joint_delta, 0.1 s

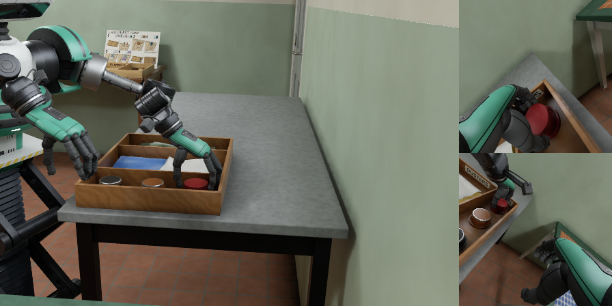R joints 104 74 -87 138 70 -68 50, 421 -160 990, 1 1 -100, 94 33 1, 63, tips 15 8 125, 21 86 126, 3 86 125, -12 86 122, -27 88 109. L joints 71 34 -68 104 31 -94 75, 562 105 893, 2 3 -100, -95 -30 -3, 64, tips 15 -7 124, 21 -86 125, 4 -86 125, -13 -86 122, -27 -89 109. Torso joints 226. Base. Camera 1070 -822 1325, -39 86 -32, 91 42 3

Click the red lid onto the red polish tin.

R500500500500500500500501t500499500i500500500m500501500r500500500l500500500 L503499503504503494499501t500500500i500500500m500498500r500500500l500501500 B500500500
